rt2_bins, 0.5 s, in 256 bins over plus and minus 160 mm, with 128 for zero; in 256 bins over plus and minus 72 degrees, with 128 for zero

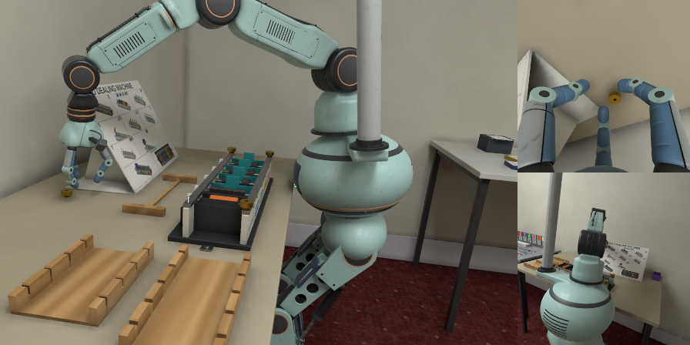R 576 272 58, 9 -10 -99, 90 44 4, 46, tips 0 -31 146, 27 15 147, -27 15 147. Base. Camera 61 1135 368, 9 -96 -28, -99 -12 7

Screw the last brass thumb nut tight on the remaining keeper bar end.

0 157 118 121 127 127 132 173 128 128 128 128 128 128 128 128 128 128 128 128
